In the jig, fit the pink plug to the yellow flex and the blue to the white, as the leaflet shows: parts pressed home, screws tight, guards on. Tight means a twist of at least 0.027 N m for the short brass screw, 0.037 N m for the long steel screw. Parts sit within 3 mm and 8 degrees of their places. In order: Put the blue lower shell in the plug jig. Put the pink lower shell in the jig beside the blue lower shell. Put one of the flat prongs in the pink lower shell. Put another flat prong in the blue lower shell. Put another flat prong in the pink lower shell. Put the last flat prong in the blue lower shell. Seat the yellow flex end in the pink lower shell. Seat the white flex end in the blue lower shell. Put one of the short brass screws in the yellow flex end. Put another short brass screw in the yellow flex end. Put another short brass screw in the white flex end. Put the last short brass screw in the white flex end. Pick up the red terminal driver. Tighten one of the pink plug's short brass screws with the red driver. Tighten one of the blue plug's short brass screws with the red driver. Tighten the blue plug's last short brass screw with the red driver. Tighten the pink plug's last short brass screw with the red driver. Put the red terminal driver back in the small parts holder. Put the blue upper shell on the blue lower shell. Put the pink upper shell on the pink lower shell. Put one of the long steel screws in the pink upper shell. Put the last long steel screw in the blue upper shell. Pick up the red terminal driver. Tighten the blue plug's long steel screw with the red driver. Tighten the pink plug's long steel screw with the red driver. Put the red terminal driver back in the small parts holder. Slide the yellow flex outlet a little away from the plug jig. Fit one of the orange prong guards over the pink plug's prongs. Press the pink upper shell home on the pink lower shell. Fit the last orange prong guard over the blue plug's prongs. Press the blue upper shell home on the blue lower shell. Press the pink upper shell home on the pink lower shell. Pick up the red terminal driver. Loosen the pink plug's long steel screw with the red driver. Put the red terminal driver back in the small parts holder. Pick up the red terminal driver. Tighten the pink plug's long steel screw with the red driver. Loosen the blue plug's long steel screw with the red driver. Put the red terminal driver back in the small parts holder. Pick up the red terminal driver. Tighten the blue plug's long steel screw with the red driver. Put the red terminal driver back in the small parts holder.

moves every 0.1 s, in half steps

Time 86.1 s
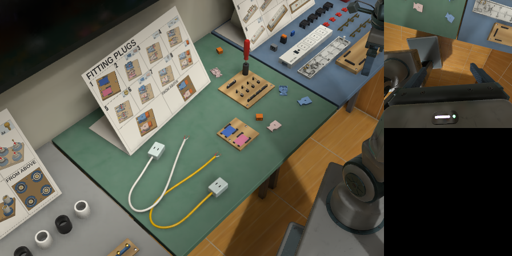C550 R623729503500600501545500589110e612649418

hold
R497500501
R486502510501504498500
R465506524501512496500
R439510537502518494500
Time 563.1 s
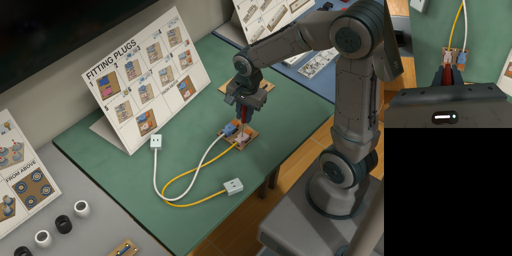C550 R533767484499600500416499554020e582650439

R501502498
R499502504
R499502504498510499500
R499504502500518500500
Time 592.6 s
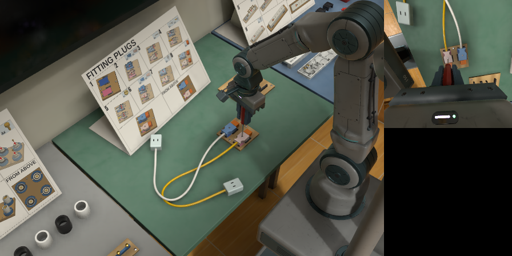C550 R533768484499600501444499583020e580650438

R500502500500626500500
R500502500500628500500
R500502500500628500500
R500502500500628500500
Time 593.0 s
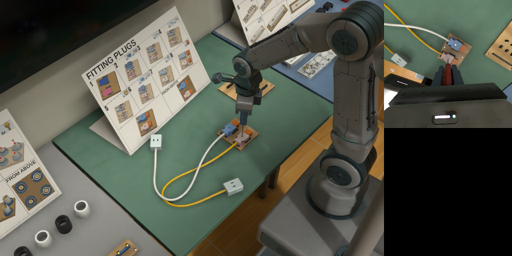C550 R533768484500600501529499596020e580650438

R500502500500628500500
R500502500500628500500
R500502500500628500500
R500502500500628500500
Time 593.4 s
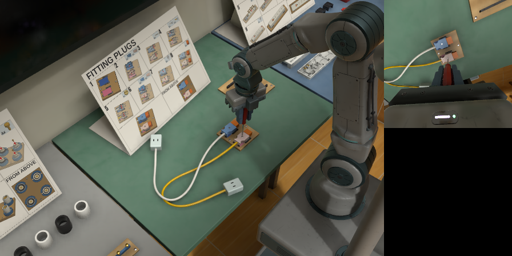C550 R533768484500600501588500547020e579650438

R500502500500628500500
R500502500500628500500
R500502500500628500500
R500502500500618500500
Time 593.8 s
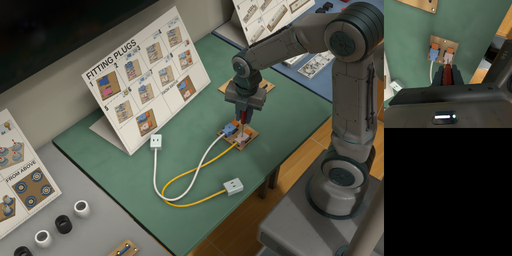C550 R533768484500600500587500450020e579651437

R500498500500570500500
R500494500500508500500
R500492500500444500500
R500496500500400500500
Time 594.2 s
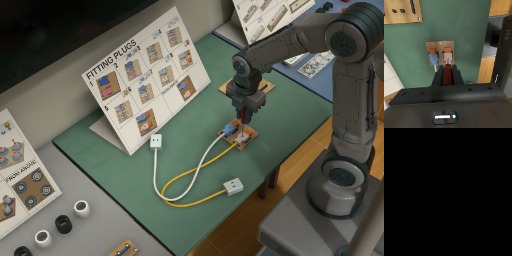C550 R533767484500600500579500439020e579650437

R500498500500378500500
R500500500500374500500
R500500500500374500500
R500500500500374500500
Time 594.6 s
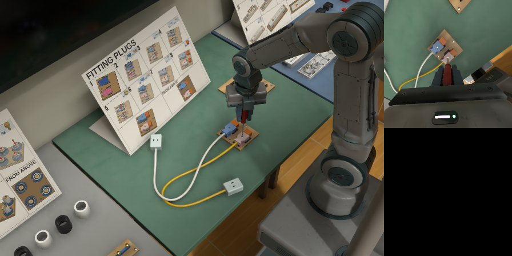C550 R533767484500600501598500522020e580650437

R500498500500374500500
R502498501500374500500
R502500501501372498500
R502500501501372498500
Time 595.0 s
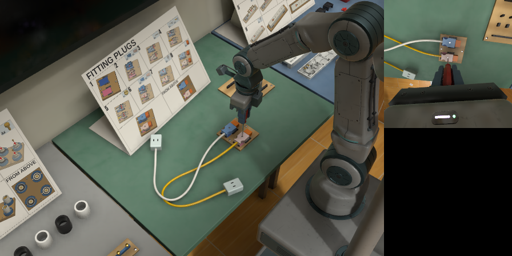C550 R533767484500600501544499590020e581650437

R500500500500374500500
R499500502500374500500
R499502502500374500500
R500504500500382500500
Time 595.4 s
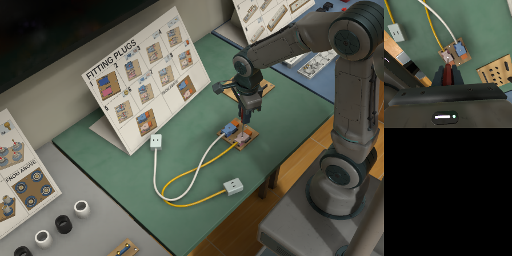C550 R533767484499600501467499595020e581650438

R500504500500424500500
R500504500500468500500
R499502496
R500502494
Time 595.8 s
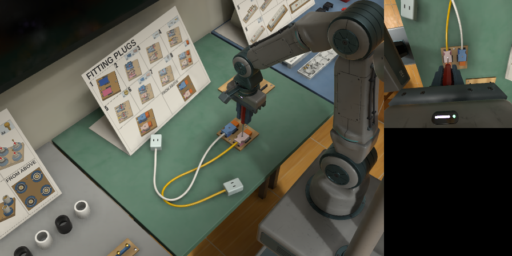C550 R533768484499600501429499570020e581650438

R501502498
R501502503498502499500
R499504502498510499500
R500502500500518500500
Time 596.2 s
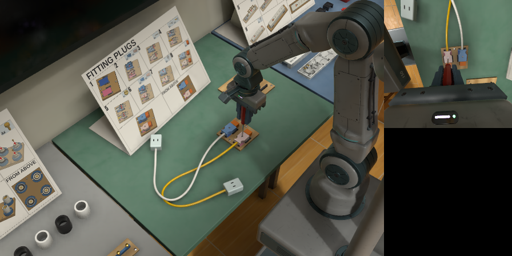C550 R533768484499600500430499571020e580650439

R500502500500514500500
hold
R500502500500502500500
hold
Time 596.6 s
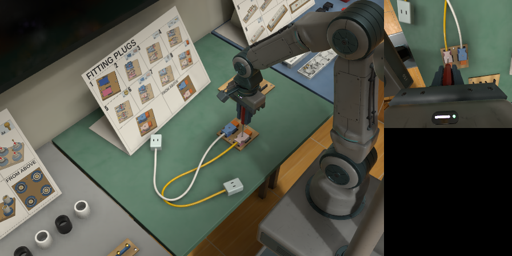C550 R533768484499600500436499577020e580650438

hold
hold
R500502500500550500500
R500502500500600500500
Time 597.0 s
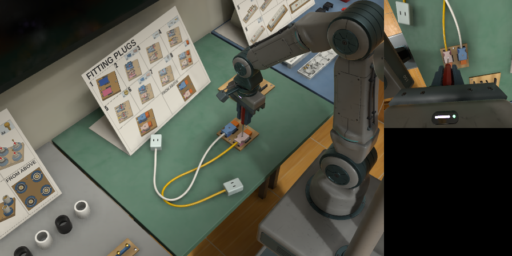C550 R533768484499600501445499583020e580650438

R500502500500624500500
R500502500500626500500
R500502500500628500500
R500502500500630500500
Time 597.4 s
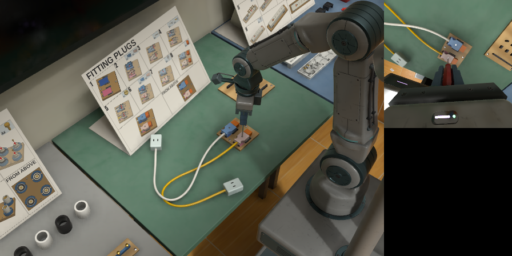C550 R533768484500600501529499596020e580650438

R500502500500628500500e489502494
R500502500500628500500
R500502500500628500500
R499502502500628500500
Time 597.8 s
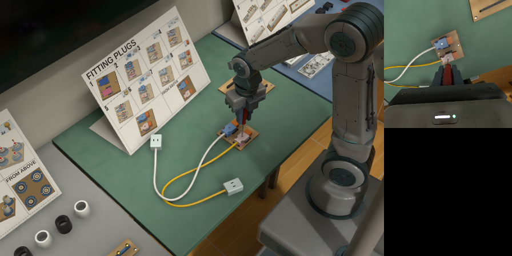C550 R533768484500600501588500547020e579650437

R499502502500628500500
R500502500500628500500
R502502501500628500500
R502502501500620500500
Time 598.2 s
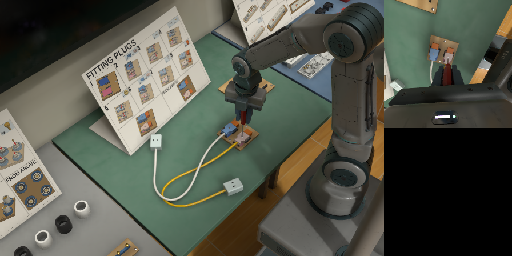C550 R533768484500600500587500450020e578651437

R500502500500578500500
R500502500500532500500
hold
hold
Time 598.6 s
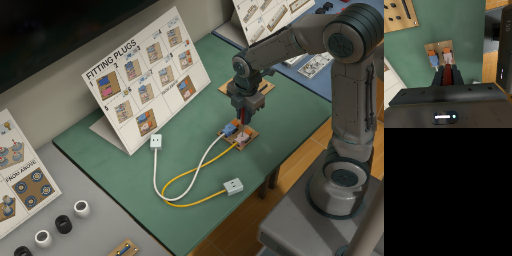C550 R533768484500600500565500424020e578651436

R500502500500530500500
R500502500500560500500
R500502500500574500500
R500502500500570500500
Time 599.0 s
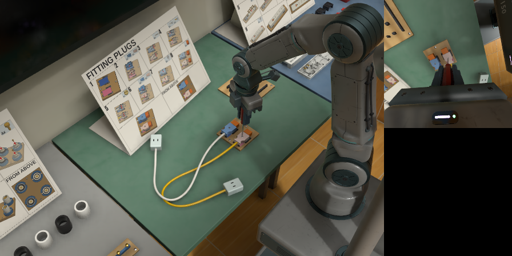C550 R533768484500600500537500407021e578651436

R502502501500546500500
R502502501
hold
hold
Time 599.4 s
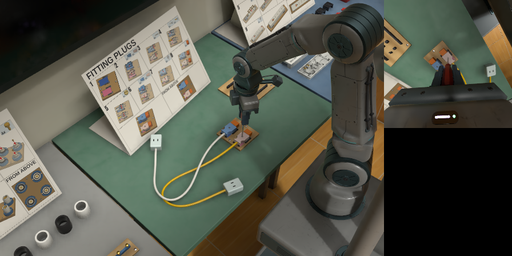C550 R533768484499600500518500402021e578651436

R500502500498490499500
R500500500498480499500
R500494500500484500500
R499488502500490500500
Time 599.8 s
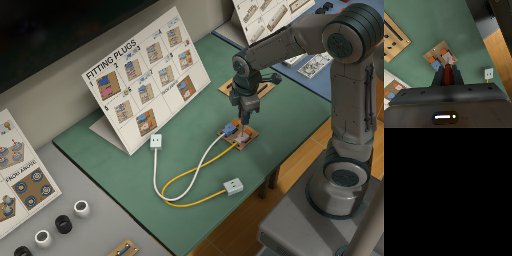C550 R533768484500600500527500404020e578651436

R494482506500482500500
R484482516500468500500
R473488525500448500500
R467494531500432500500
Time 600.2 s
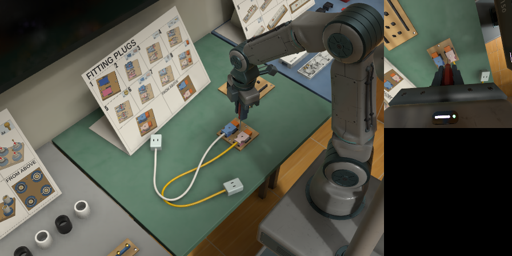C550 R531765486500600500542500409020e577651437

R466502533500428500500
R471506530500436500500
R479510520500454500500
R485512512500472500500
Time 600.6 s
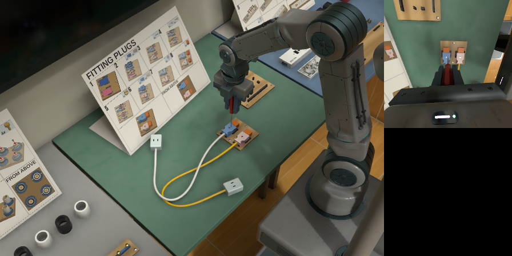C550 R525765493500600500579500438020e570653441

R494508506500486500500
hold
hold
hold
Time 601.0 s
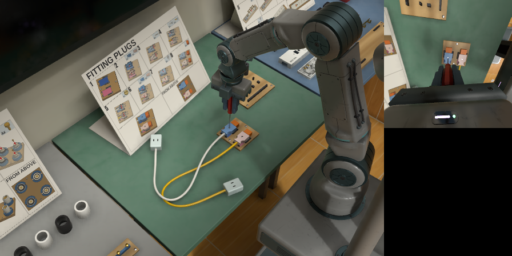C550 R523767494500600500584500446020e569653442

hold
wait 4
R501504498500486500500
R501506496502474501500
R501506498502478501500
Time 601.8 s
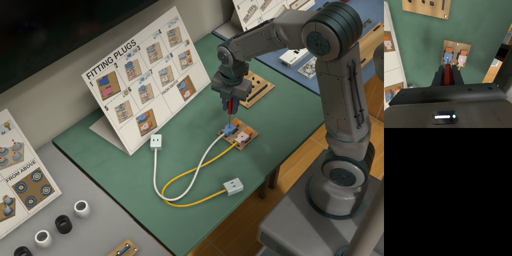C550 R524767493500600500587500451020e569653442

R500504500
R497504501
R497502503
R497504501
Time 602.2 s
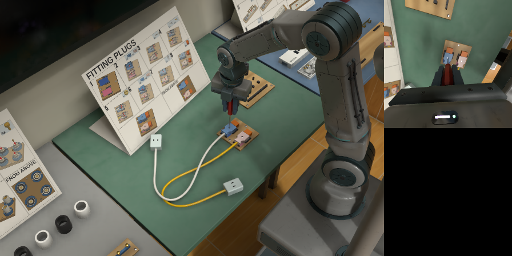C550 R523768493500600501590500457020e568654442

R503504499
R503502499499490502500
R501504498500482500500
R500504500498486499500
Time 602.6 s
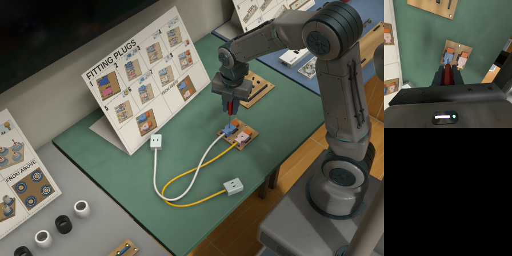C550 R524768493500600501593501462020e569654442

hold
hold
hold
hold
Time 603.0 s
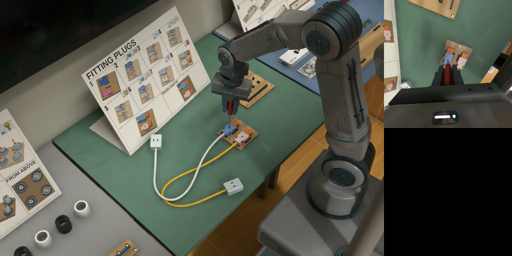C550 R524768494500600500594500465020e569654443

R501502498500460500500
R501502498500420500500
R500502500500398500500
R500502500498396499500
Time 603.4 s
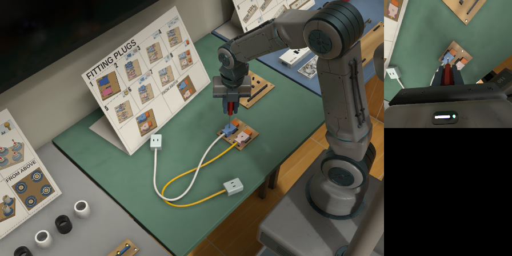C550 R524768493500600501600500508020e570653443

R500502500500396500500
R500502500500398500500
R500502500500398500500
R500502500500398500500
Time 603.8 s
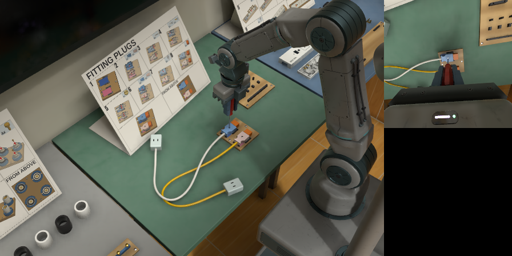C550 R524768493500600501569500572020e571653445

R500502500500396500500
R500502500500404500500
R500498500
R500494500500500500500
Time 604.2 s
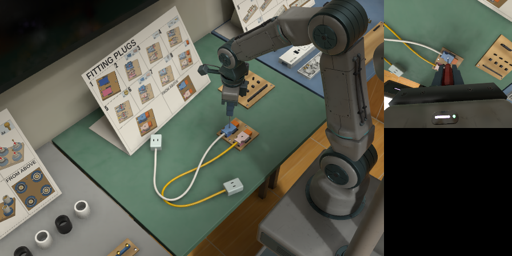C550 R524768493499600501516499599020e572653446

R500494500500560500500
R500496500500600500500
R500498500500620500500
R500498500500626500500
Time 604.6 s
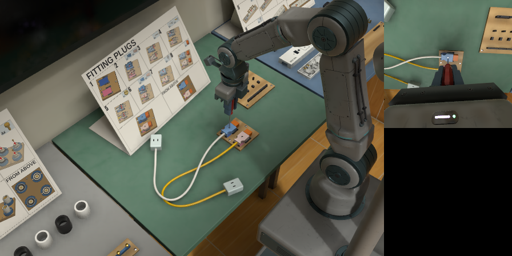C550 R524767493500600501560500580020e572653445

R500500500500626500500
R500500500500626500500
R500500500500626500500
R501498498500626500500
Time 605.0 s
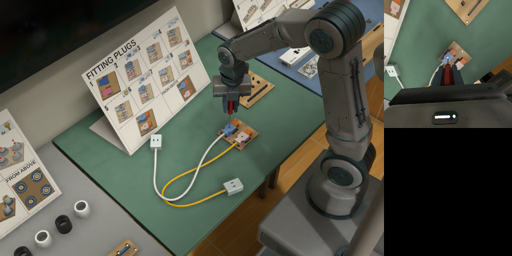C550 R524767493500600501600500492020e570653443

R501500498500626500500
R500500500500626500500
R500500500500626500500
R498500499500626500500e484502484
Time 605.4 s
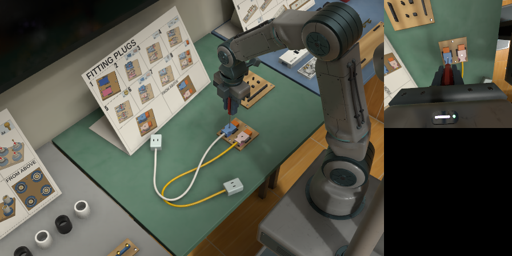C550 R524767493500600500556500417020e568653441

R498502499502626501500
R498504499502618501500
R502504501500578500500
R501504503
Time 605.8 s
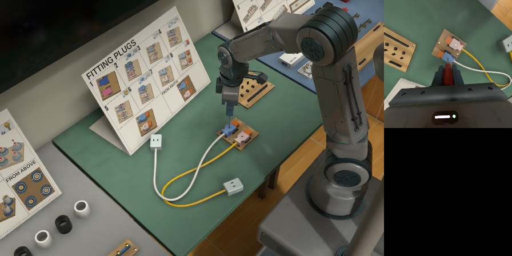C550 R523768493500600500482500402020e565654439

R501502504
R503502505
R501502503
R499502497
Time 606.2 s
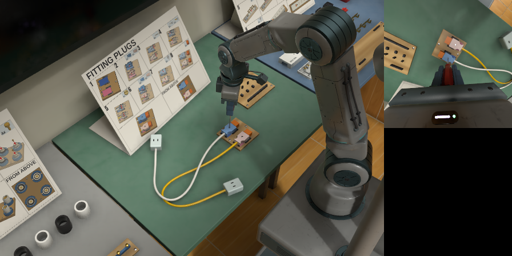C550 R524768494499600500480500402020e565654439

R499502497503490499500
R499502497500482500500
R500502500
hold
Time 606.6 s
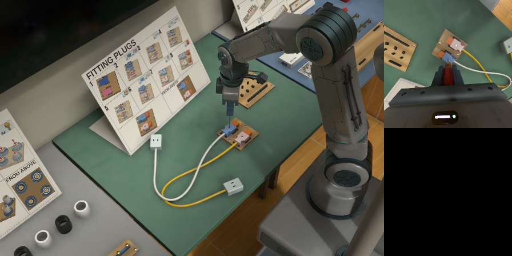C550 R524768494500600500488500401020e565654439

R500502500500498500500
hold
hold
hold
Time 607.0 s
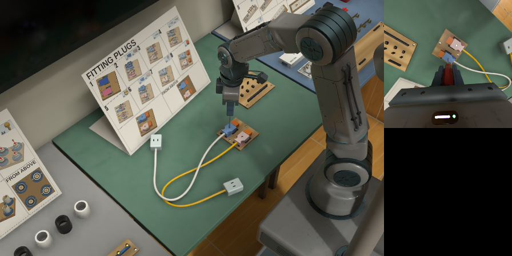C550 R524768494500600500489500401020e565654439

hold
R500502500500450500500
R500502500500400500500
R500502500500376500500
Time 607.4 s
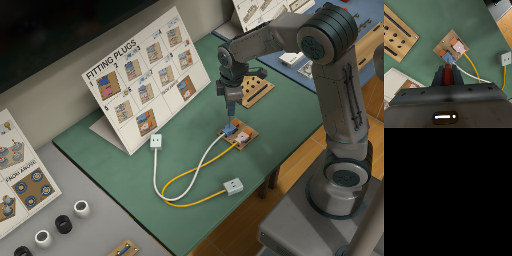C550 R523768493500600501521501402020e566654440

R500502500500374500500
R500502500500372500500
R500502500498372499500
R500502500498372499500
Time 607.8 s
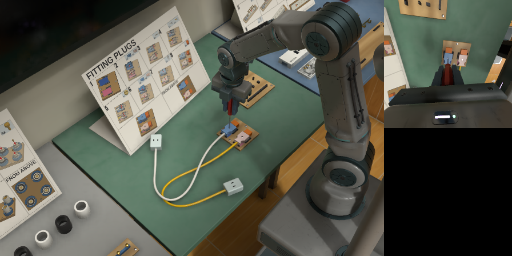C550 R524768493500600501589501455020e568654442

R500502500500372500500
R501502498500372500500
R500502500500372500500
R500502500500372500500
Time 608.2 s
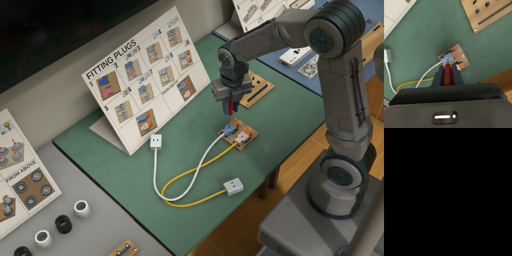C550 R524768493500600501595500531020e570653444

R500502500500372500500
R500502500500372500500
R500502500500382500500
R500498500500430500500
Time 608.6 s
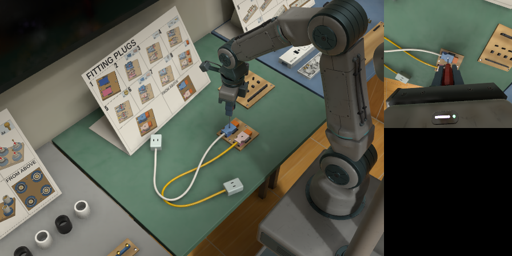C550 R524768493499600501526499596020e572653446

R500494500500492500500
R500494500500556500500
R500496500500602500500
R500498500500622500500
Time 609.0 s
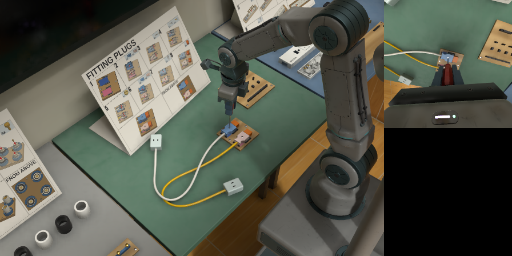C550 R524767493499600501541499591020e572653445

R500498500500626500500
R500500500500626500500
R500500500500626500500
R500500500500626500500
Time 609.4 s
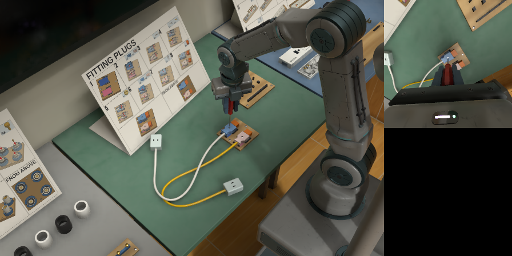C550 R524767493500600501599500514020e571653443

R500500500500626500500
R500500500499626502500
R500500500500626500500
R500498500500626500500
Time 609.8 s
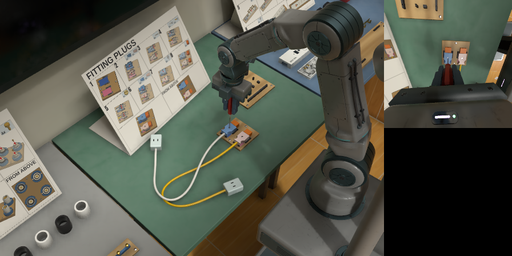C550 R524767493500600500573500431020e569653442

R498500499500626500500
R500502500502626501500
R500504500500618500500
R500504500500578500500
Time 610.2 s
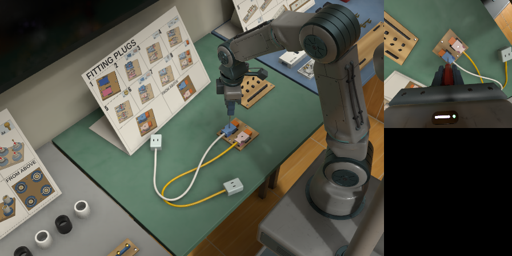C550 R523767493500600500503500400020e567654440

R500504500
R501502503
R503502505
R501502503
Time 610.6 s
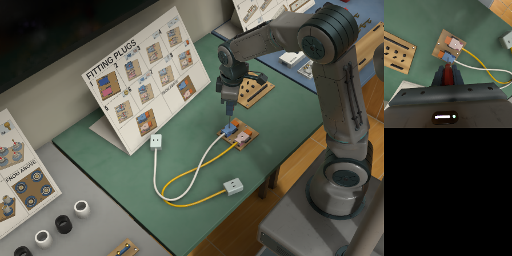C550 R524768494499600500480500402020e566654440

R499502497
R499502497503490499500
R501502498500482500500
hold
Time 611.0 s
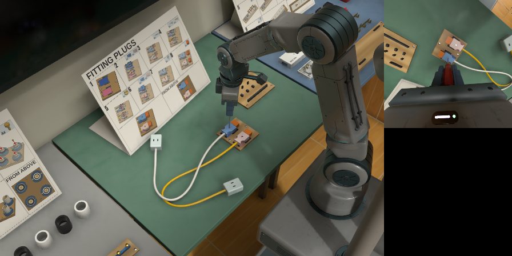C550 R523768493500600501484501401020e566654440

R500502500
R500502500500498500500
hold
hold
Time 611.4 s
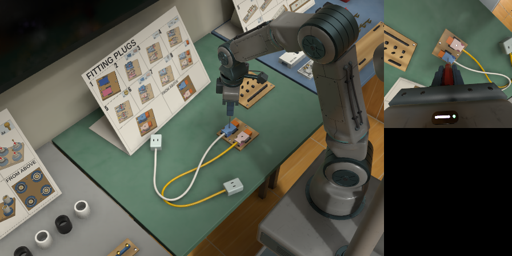C550 R524768494499600500489500401020e566654440

R500502500500450500500
R500502500501400498500
R500502500500376500500
R500502500498374499500
